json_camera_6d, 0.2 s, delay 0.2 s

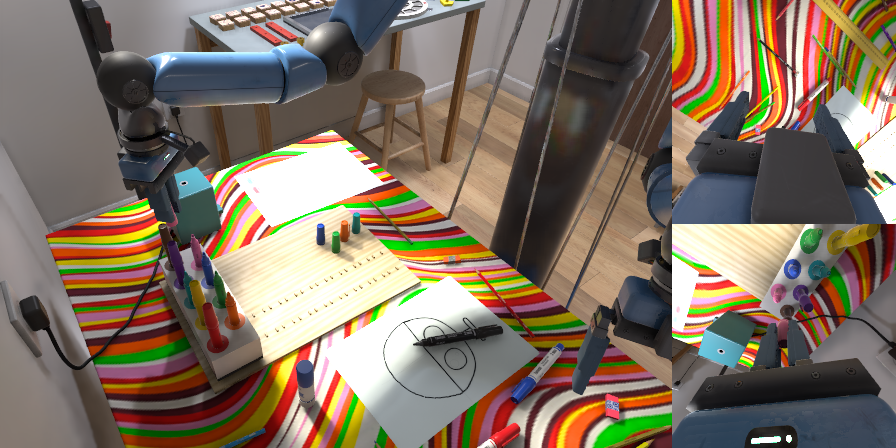R -273 -23 793, 0 74 67, -21 66 -72, 15. L 313 182 511, -15 91 40, -91 -29 31, 94. Base. Camera 711, 0 -74 -67
{"right": {"position": [-0.273, -0.023, 0.793], "rotation": [0.977, 0.139, -0.159, -0.211, 0.657, -0.724], "gripper": 0.015}, "left": {"position": [0.313, 0.182, 0.511], "rotation": [-0.393, 0.315, -0.864, -0.907, -0.286, 0.308], "gripper": 0.094}, "base": [0.000, 0.000, 0.000]}

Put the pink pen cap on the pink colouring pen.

{"right": {"position": [-0.246, -0.009, 0.807], "rotation": [0.977, 0.129, -0.168, -0.211, 0.659, -0.722], "gripper": 0.006}, "left": {"position": [0.313, 0.182, 0.512], "rotation": [-0.393, 0.315, -0.864, -0.907, -0.286, 0.308], "gripper": 0.094}, "base": [0.000, 0.000, 0.000]}
